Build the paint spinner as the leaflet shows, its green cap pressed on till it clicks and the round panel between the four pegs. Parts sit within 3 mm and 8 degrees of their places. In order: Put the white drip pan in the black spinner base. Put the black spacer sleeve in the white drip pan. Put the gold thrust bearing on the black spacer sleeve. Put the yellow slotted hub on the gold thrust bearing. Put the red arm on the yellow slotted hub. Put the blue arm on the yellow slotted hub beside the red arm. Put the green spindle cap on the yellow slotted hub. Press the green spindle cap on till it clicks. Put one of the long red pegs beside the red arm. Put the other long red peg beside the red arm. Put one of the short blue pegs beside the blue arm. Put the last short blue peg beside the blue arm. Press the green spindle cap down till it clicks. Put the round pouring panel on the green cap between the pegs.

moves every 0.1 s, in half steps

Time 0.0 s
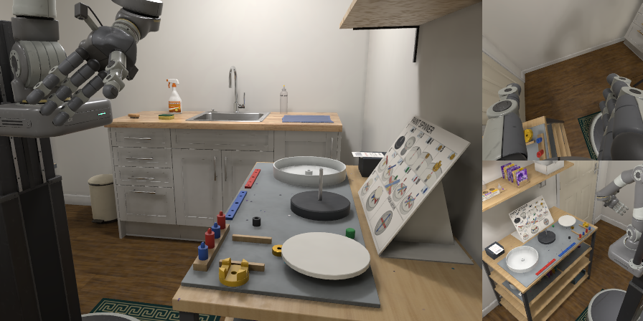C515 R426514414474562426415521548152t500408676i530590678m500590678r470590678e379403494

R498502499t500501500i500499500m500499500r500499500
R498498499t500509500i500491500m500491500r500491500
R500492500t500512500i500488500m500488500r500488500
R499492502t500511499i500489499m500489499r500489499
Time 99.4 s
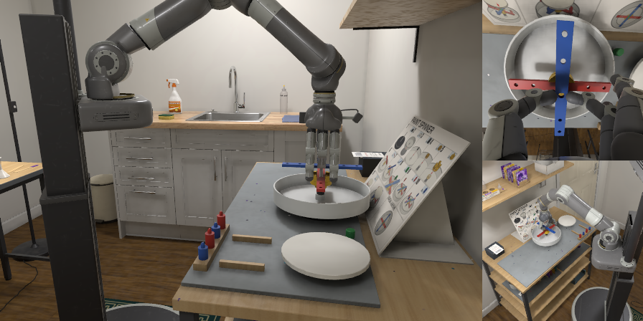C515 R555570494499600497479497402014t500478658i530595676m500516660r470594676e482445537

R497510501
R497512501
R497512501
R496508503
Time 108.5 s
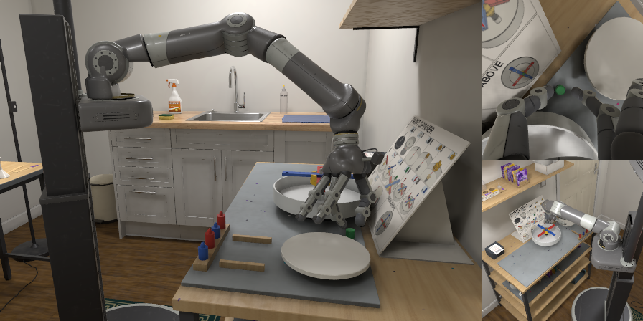C515 R564591450502594466411487457032t500471676i530623659m500526678r470625657e496479534

R494512506
R495520504
R496524503
R496520503
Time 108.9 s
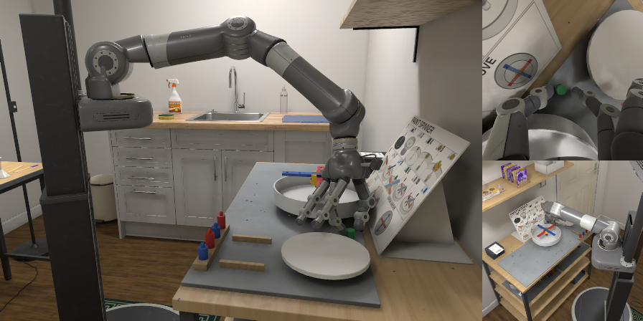C515 R564595451502594467410487458032t500471676i530623659m500526678r470625657e497481534

R496512503
R496506503
hold
hold
Rt500503500i500502498m500496500
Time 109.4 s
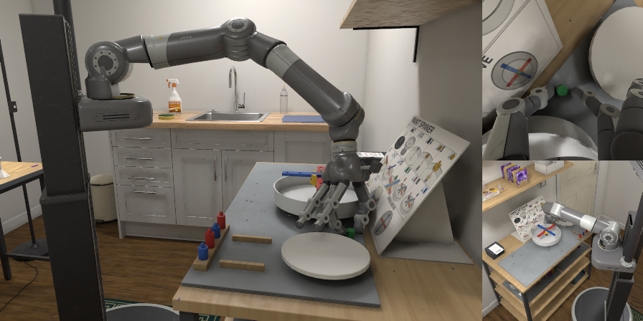C515 R564596451502594467410487458031t500472675i530623659m500526678r470625657e497482533

Rt500504500m500495500
hold
Rt500504500m500495500
Rt500504500m500495500
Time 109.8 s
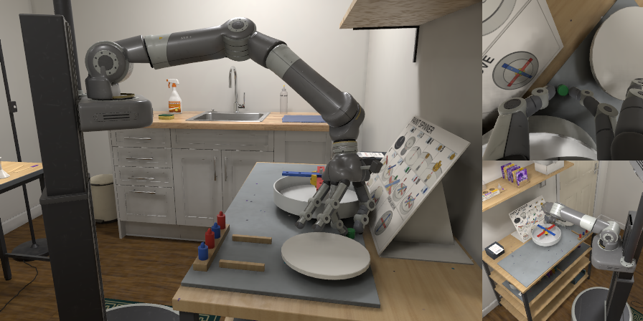C515 R565596451503594467410487458024t500474676i530622659m500521678r470625657e497482534

Rt500504500m500495500
R494504499t500505500m500495500
Rt500501499m500498499
Rt500505498i500501499m500493497r500497503
Rt500508497i500496503m500488495r500493506
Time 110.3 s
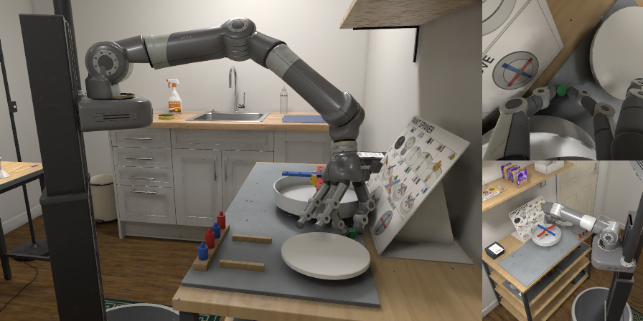C515 R565596451503594467410487458018t500476676i530622660m500517678r470624657e497482533

Rt500510497i500493506m500487495r500493506
Ri500492506m500487495r500492506
Ri500494504r500492506
Ri500495503r500492506
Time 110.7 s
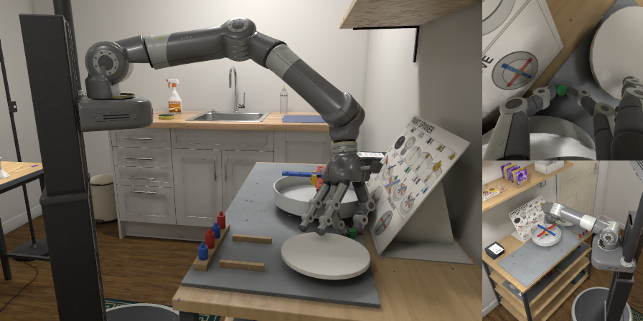C515 R564597451502594467410487458016t500477675i530612668m500516677r470615665e497482533

Ri500494504r500492505
R493500501i500493504r500492505
R493488501i500493504r500492505
R495470502t500508498m500489496r500492504
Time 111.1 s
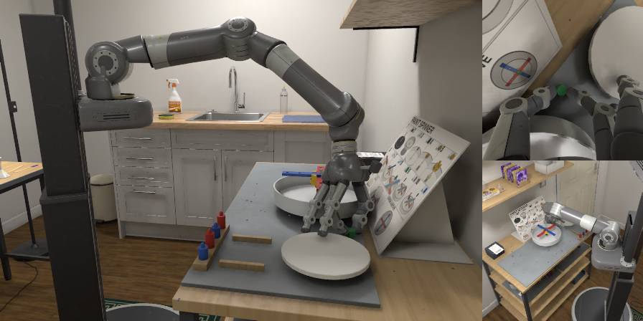C515 R564596451502594467410487458016t500477675i530604672m500517677r470605671e497481534

R495444509500496500500t500505499i500495502m500494498r500494503
R492424518500492500500t500504499i500497501m500495499r500498501
R486418533500482500500m500494498r500499500
R481426547500474500500r500500499
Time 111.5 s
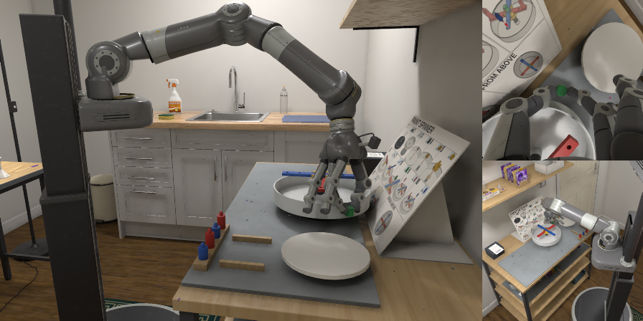C515 R563581455505594467414487451017t500477676i530599674m500517678r470600674e493468538

R477442558500470500500t500505498i500499500m500492497r500499500
R476456564499466502500t500506498i500497501m500490496r500498501
R478466565499464502500t500507498i500497502m500489496r500497502
R478474565500464500500t500508497i500497501m500488495r500497502
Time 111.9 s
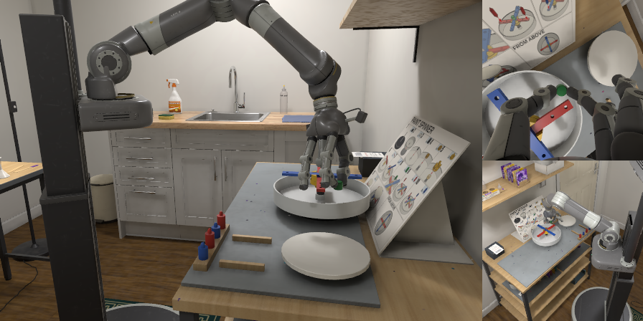C515 R559571467512594468427487433017t500477676i530598675m500517678r470598674e484451546

R475476566500464500500t500509497i500498501m500486495r500497501
R475474566502464501500e464446494
R475474566502464501500e463450489
R476476564500464500500i500499501e465456490
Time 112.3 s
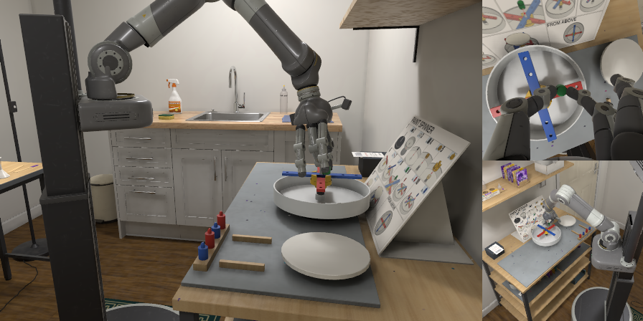C515 R554564483522594474452487413016t500477675i530595676m500517678r470595676e474437547

R477478563499466502500e467462489
R480482557500470500500e473468487
R485500540502480501500
R491514520502488501500
